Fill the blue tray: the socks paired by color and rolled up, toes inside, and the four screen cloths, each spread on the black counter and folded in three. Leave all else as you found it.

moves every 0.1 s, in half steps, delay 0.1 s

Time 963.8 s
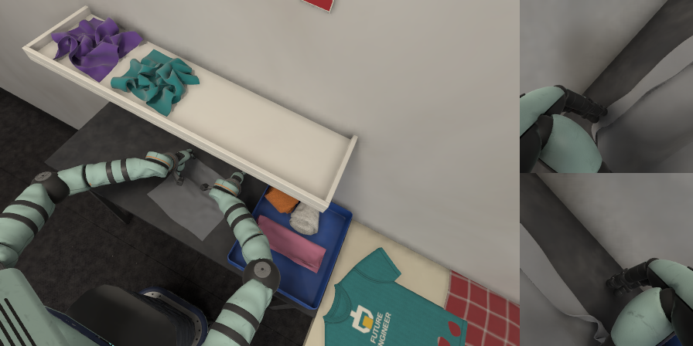C562 R505738360502600504546495589081t514493603i518589604m503589605e521673271 L458738379502600505454505411081t513506603i518413605m504410605e375691331

Rt500501500
hold
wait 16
L501498502497500503500
L504498505493500504500
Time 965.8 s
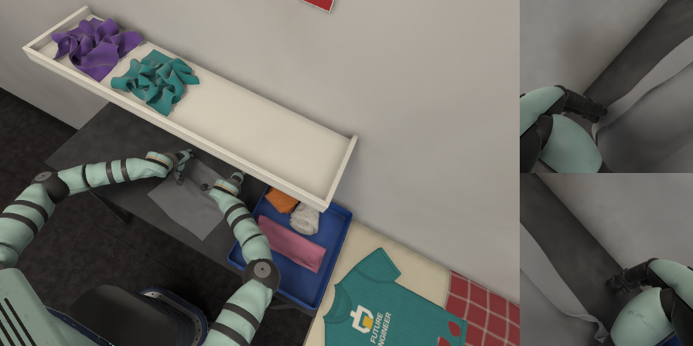C562 R505738360502600504546495589081t513493603i518589604m503589605e521673271 L458738379502600503454504411081t513506603i518412605m504410605e376691332

Rt500501500 L504496505493500504500t500500501
L504496505493500504500t500503501
L505498509t499504501
Rt499501500 L506498510m500500501
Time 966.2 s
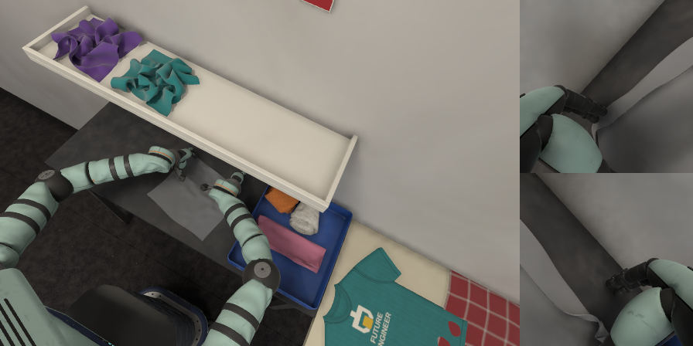C562 R505738360502600504546495589081t513493603i518589604m503589605e521673271 L459738380500600499454499411081t513507604i518412605m503410605e378689332

L507500512498500501500t500502499
L507500512
L507500512t500501500
L506500513
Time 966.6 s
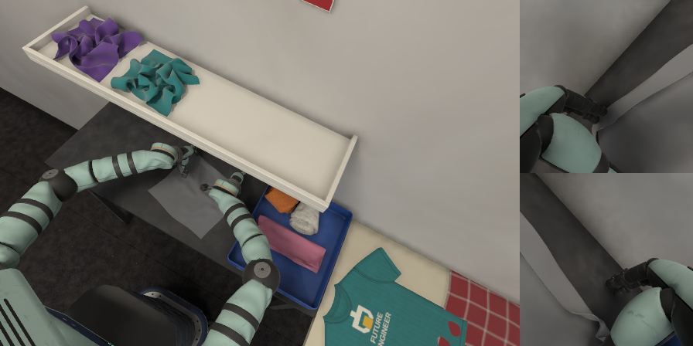C562 R505738360502600505546495588081t513494603i518589604m503589605e521673271 L460738384499600498454498411081t513510603i518412605m503411605e382688332

L506500513
L507502512498500501500
L507502512
L505502512
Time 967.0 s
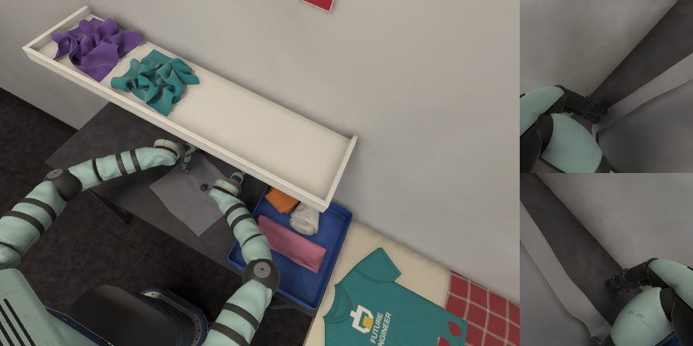C562 R505738360503600505546495588081t513494603i518589604m503589605e521673271 L462738386499600498454498411081t513510603i518412605m503411605e385688332

L506502510
L506502510
L504504507503500497500m500499500
L500506500507500496500
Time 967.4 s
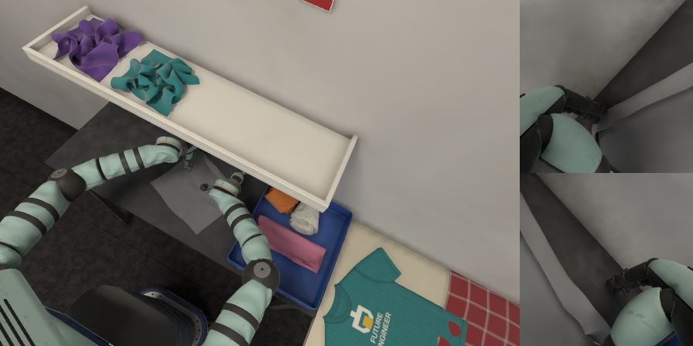C562 R505738360502600504546495588081t513494603i518589604m503589605e521673271 L464738389500600500454500411081t513510603i518412605m504411606e387687332

L497506497506500498500m500498500
hold
hold
Rt500501500 Li500498499m499499500
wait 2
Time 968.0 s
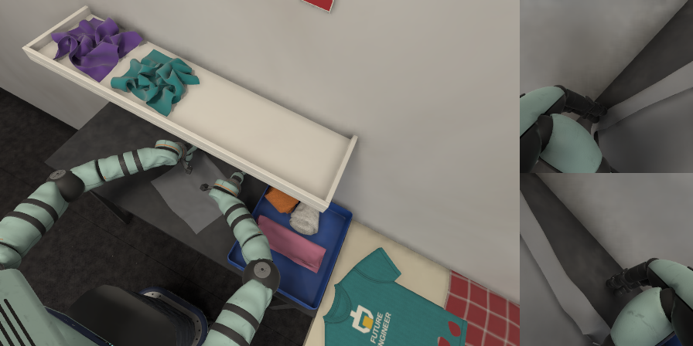C562 R505738360502600505546495588081t513494603i518589604m503589605e521673271 L463738389501600503454503411081t513511603i518412605m504410605e386688332

Li500497499
hold
Li500496499
hold
Li500499500
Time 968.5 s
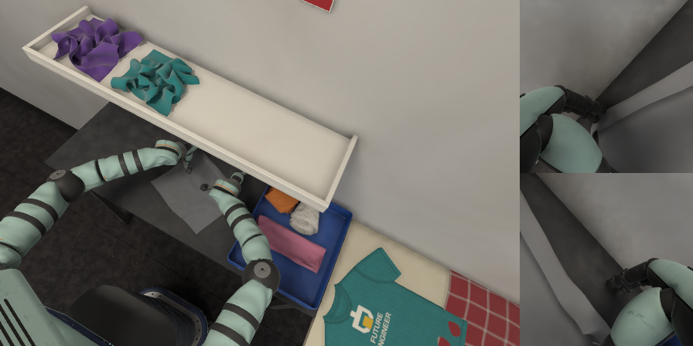C562 R505738360502600504546495588081t513494602i518589604m503589605e521673271 L463738389501600503454503412081t513511603i518410604m503410605e386688332

Li500501500
hold
hold
hold
Lm499500500
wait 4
Lm500501500
hold
hold
hold
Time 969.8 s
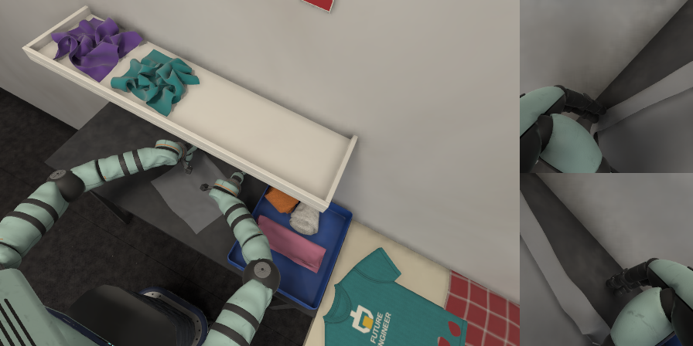C562 R505738360502600504546495588081t513494602i518589604m503589605e521673271 L463738389501600503454503412081t513511603i518411604m503410605e386688332

Lm500501501
hold
hold
hold
hold
hold
Lt501500500
Lm500501501
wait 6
Lt500499500
hold
hold
Lt499499500
Lm499501500
hold
Lt500499500
Lt500498500
hold
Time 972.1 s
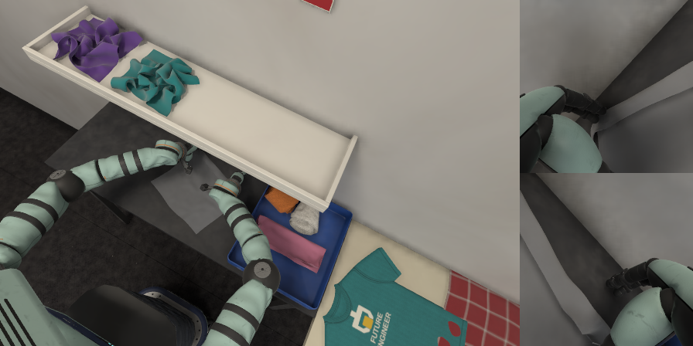C562 R505738360502600504546495588081t513494602i518589604m503589605e521673271 L463738389501600503454503412081t513509603i518411604m503410605e386688332

Lt500498500
hold
Lt500498500
Lt501498500
hold
Lm500502501
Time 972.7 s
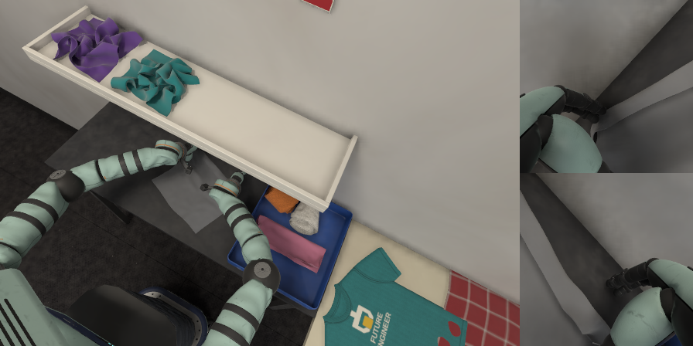C562 R505738360502600504546495588081t513494602i518589604m503589605e521673271 L463738389501600503454503412081t513506603i518411604m503410605e386688332

hold
Lt500502501
Lt499503501
L497500500502500499500t499503500
L497496497509500495500t499503499
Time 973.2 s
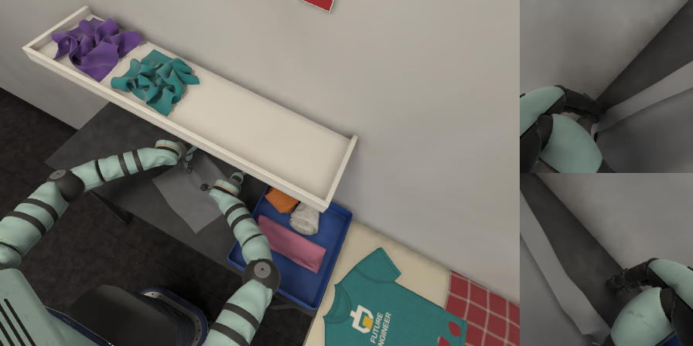C562 R505738360502600505546495588081t513494602i518589604m503589605e521673271 L463738389501600503454503412081t513508604i518411604m504411605e386688332

L495494494515500493500t500502499
L496494493516500491500t499500500i500501501m500501500e479506500
L496494493516500491500t500500501m500500499e482506500
L496494493515500493500t500498501i500502501m500501499
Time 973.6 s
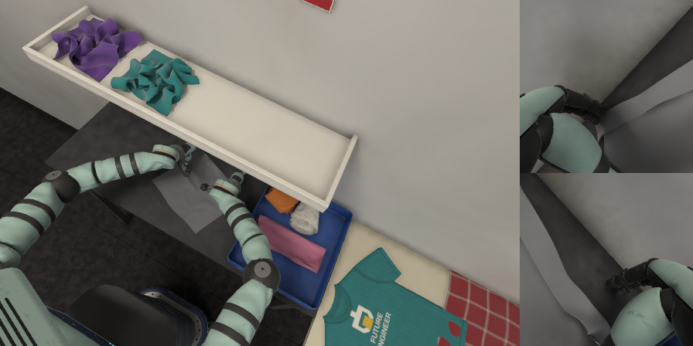C562 R505738360502600504546495588081t513494602i518589604m503589605e521673271 L463737389506599512454513412081t513511603i518411604m503412606e382689332

L496494493514500491500
L496496493516500491500t500497501i500502501m500501500
L496496493516500491500t501496501
L496496493516500491500t501496501
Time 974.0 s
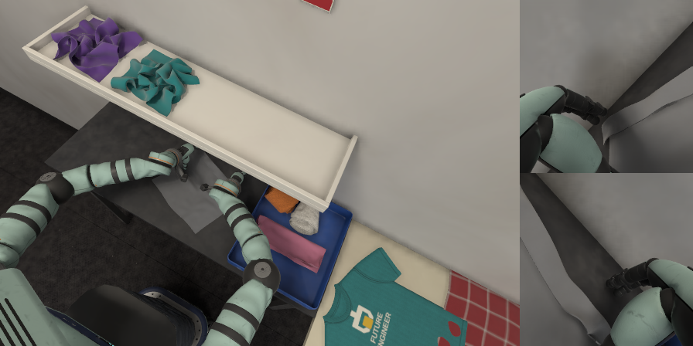C562 R505738360502600504546495588081t513494602i518589604m503589605e521673271 L463735388512596524455526415081t512509604i518413605m503413605e376692331

L498498494512500493500
L499500498
Lt501497501
hold
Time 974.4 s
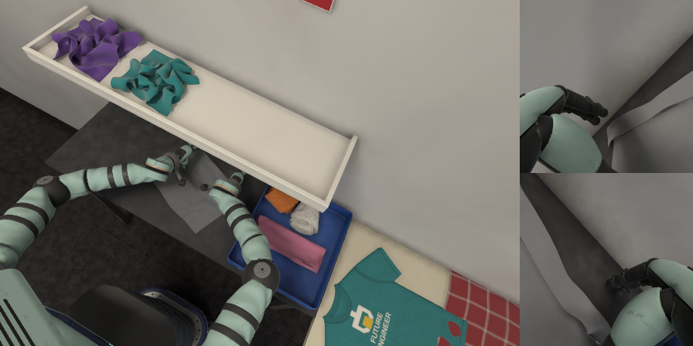C562 R505738360503600505546495588081t513494602i518589604m503589605e521673271 L462735387516594529456533416081t512508604i518414605m503413605e375694330

Lt501497501
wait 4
R499496498 L500500500t502498501
R498486494 L502492496497502503500t502499500i500499500m500499500
R494476490t500499500 L502482493491504505500t502500500i500498499m500498500
R491470486t500496501 L502474490490504506500t500502499
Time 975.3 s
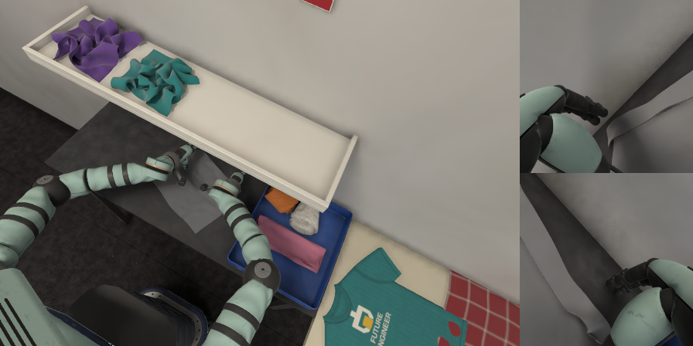C562 R505737360503600505546495588081t513494603i518589604m503589605e522673271 L462734387515595528455531416081t513507604i518414605m503413605e375693330

R490468485 L501472489488504507500t499503499i500497499m500498500
R489468483t500497500 L501474489488504507500t499503499
R490470485t500499500 L502474490488504507500i500496499
R495482491e501486502 L501484492491504505500m500499500
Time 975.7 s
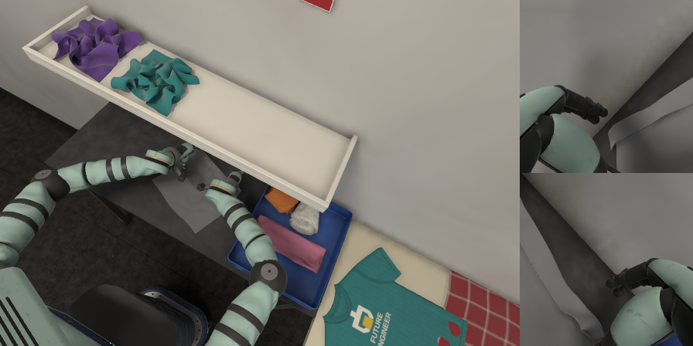C562 R503730357503600505546494588081t513490603i518589604m503589605e525668269 L463729385510598518451520415081t513509604i518412604m503411605e376688333

hold
hold
hold
R500496497
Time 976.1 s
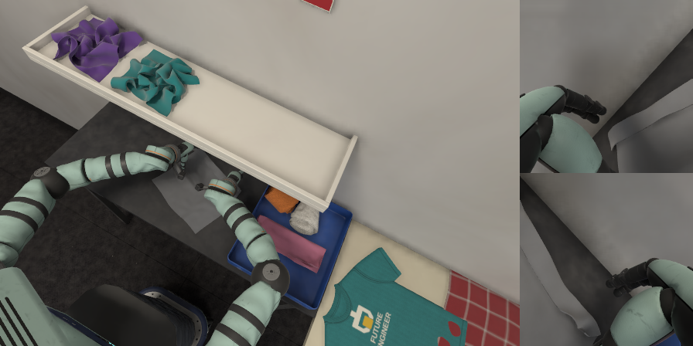C562 R503729356503600505546494588081t513490603i518589604m503589605e525667269 L463728384509599515450517415081t513510603i518411604m503410605e376687333

L500496497t500501500i500499500
Lt500506498i500493497m500496498
Lt498513494i500487493m500489494
Lt499517489i500482488m500483489
Lt500515489i500485489m500483488
Lt500510491i500489491m500488491
